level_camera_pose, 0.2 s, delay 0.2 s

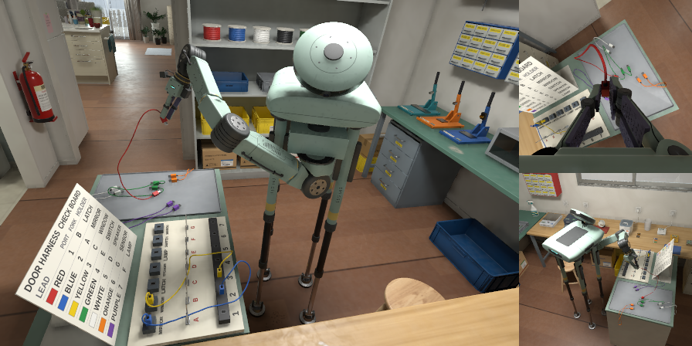R -336 450 1101, -47 88 -8, 26 22 94, 13. Base. Camera 861, 4 54 84, 100 -7 0
R416613525453588492526522594013 B500500500

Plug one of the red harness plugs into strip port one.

R418595528430571509553543573000
